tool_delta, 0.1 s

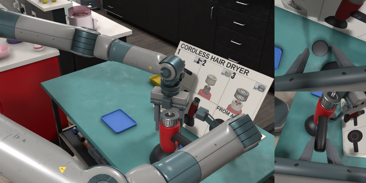R 156 645 690, -23 77 60, 80 -20 57, 34. L 97 742 922, -1 100 0, 92 1 -39, 74. Base. Camera 770, -1 53 85, 100 3 0

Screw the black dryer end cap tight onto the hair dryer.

R500500500500500500490 L500500513499500500500 B500500500
